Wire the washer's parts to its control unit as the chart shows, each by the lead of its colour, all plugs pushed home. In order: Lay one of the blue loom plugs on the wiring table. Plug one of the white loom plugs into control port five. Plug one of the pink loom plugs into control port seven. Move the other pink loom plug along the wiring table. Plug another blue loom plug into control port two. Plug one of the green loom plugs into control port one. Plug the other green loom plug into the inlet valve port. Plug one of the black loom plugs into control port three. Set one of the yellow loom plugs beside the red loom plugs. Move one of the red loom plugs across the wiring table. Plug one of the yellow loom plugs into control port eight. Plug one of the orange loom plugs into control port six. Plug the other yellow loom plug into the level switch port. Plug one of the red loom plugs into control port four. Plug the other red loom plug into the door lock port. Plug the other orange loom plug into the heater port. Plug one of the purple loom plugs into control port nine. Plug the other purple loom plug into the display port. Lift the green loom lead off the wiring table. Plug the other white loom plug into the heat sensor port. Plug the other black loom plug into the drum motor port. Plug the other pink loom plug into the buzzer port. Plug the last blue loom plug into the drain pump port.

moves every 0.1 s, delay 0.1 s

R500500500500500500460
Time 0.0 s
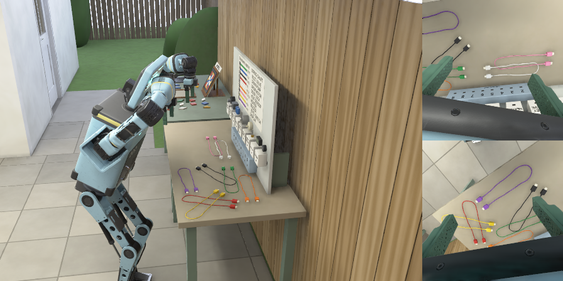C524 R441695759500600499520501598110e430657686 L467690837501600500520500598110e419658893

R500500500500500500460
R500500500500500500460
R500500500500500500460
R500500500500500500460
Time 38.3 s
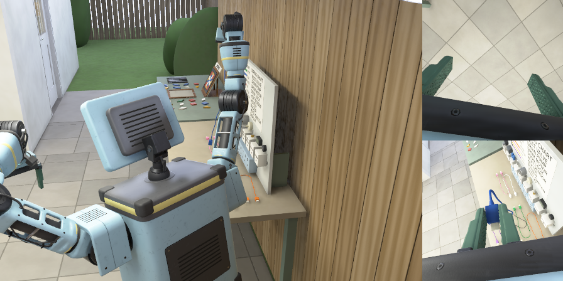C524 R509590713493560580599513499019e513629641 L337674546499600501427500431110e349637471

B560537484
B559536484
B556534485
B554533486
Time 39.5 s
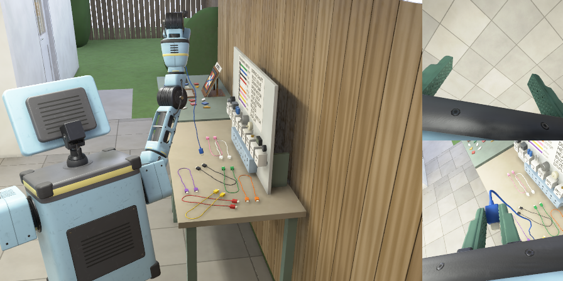C524 R459590727502560580598513488019e456629655 L270674580500600501420500440110e274637504

B517511496
B512507497
B506504498
B503501498
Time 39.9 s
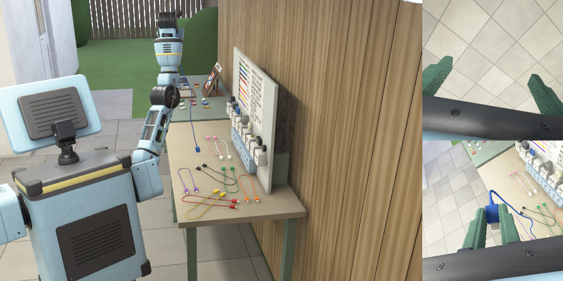C524 R455590728503560580598513487019e450629656 L263674583500600501419500441110e267637508

B505500495
B512501489
B519502482
R495501504 B526502476
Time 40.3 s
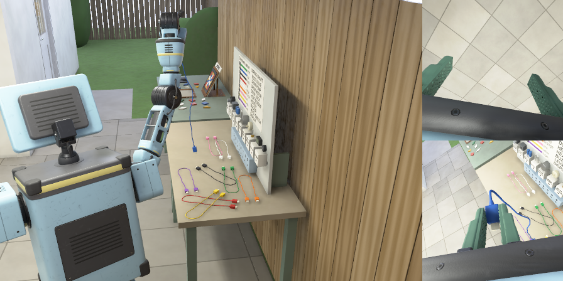C524 R459590728505560580598514484019e450629657 L262673590499600501417500444110e262637515

B533502471
B539503465
B544503459
B549502454
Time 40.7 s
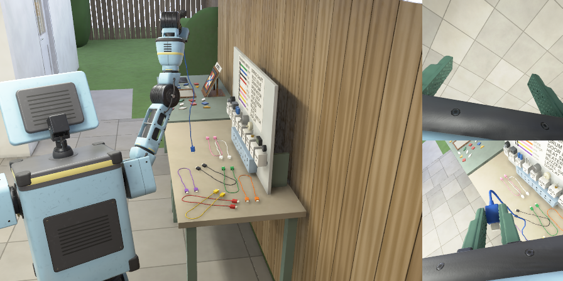C524 R464590732513560579596513474019e449629662 L255673615500600501412500452110e248637540

B554502450
B558502446
B563503441
B566503439
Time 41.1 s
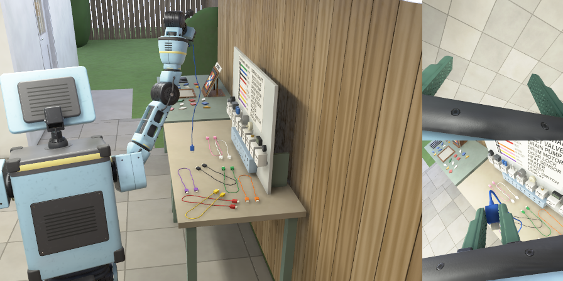C524 R475590736526560576590513458019e449629670 L250673655500600501405500467110e230637582

B568502437
B570502434
B571502434
B572502433
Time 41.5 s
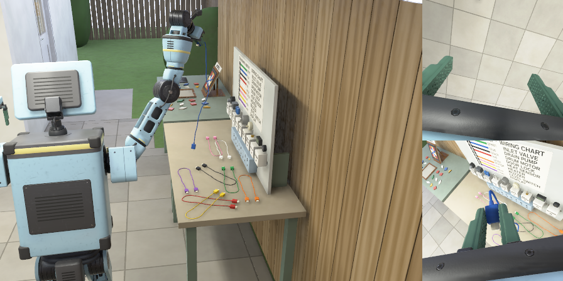C524 R489590739540560569580513442019e450629679 L252674703500600501401500486110e219637636

B573502432
B572502432
B570502435
B568502437
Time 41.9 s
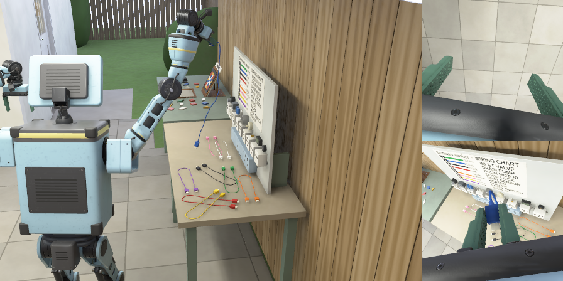C524 R503590740553560559567513427019e454629687 L264674752500600501400500507110e218637692

B566503438
B563503441
B560502445
B556502448
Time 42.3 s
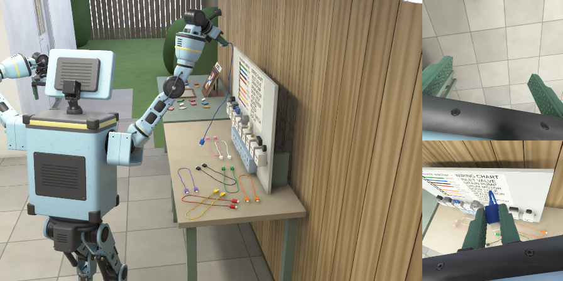C524 R516590736563560549552513416019e458629694 L283674792501600501403500525110e227637742

B550503453
B545503458
B540502463
B534502469
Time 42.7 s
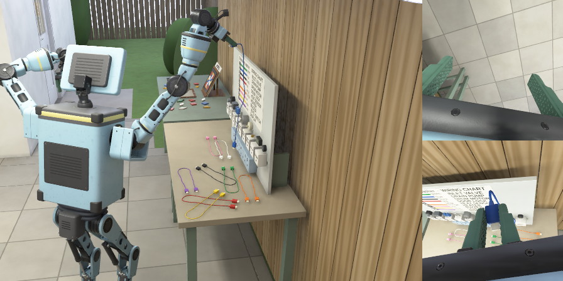C524 R525590733569560540541513410019e462629699 L301674819501600501407500537110e239637776

B527502475
B521502480
B514501486
B508500493
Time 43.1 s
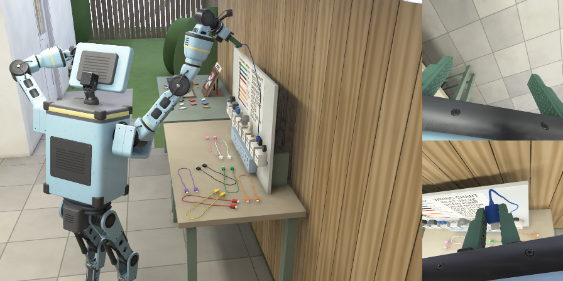C524 R530590731571560536535513407019e464629701 L311674831501600501410500543110e246637792

B503501497
B501503498
B503505495
B506507492
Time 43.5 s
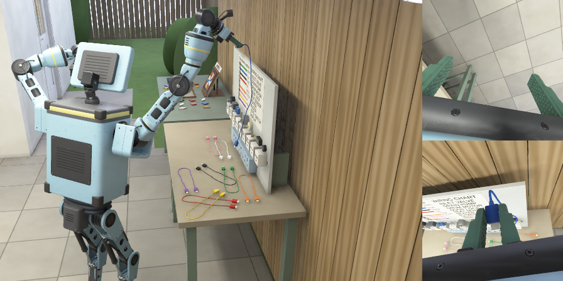C524 R529590729572560535534513407019e463629701 L312673832501600501410500544110e247637795

B508510489
B510512487
B512515485
B513517482
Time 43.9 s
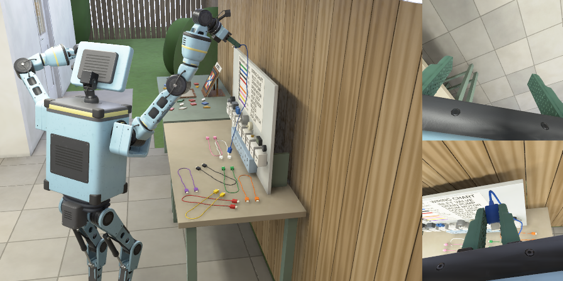C524 R527590729573560532530513406019e460629703 L314673839501600501412500547110e247637804

B515519480
B517521478
B518523475
B520525472
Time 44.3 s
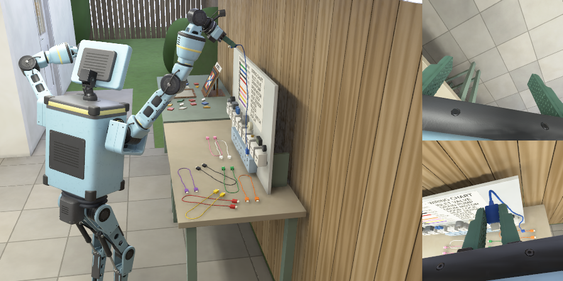C524 R522590727575560527524513404019e453629706 L317673852501600501415500553110e248637822

B522527471
B523529470
B524531468
B525532466
